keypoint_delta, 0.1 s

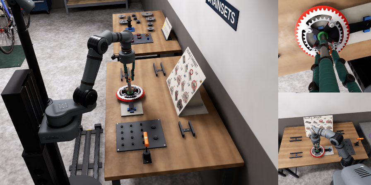R -114 924 1508, 0 100 1, 57 1 -82, 31. Base. Camera 1070, -3 57 82, 100 5 0

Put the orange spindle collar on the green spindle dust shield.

R500504500502501496497501504
